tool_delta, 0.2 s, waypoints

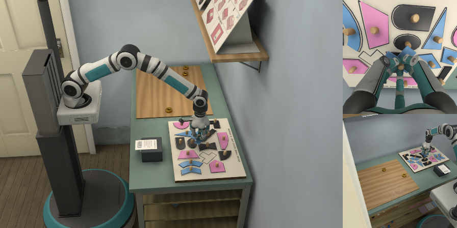R 139 1263 1477, 0 100 1, 72 -1 69, 11, tips 0 -11 147, 12 -4 147, 9 13 147, -8 12 147, -11 -3 146. Base. Camera 1353, 0 60 80, 100 1 0

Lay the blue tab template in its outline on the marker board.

R447481499500499501489t500512493i482507488m489485489r513486489l517505489
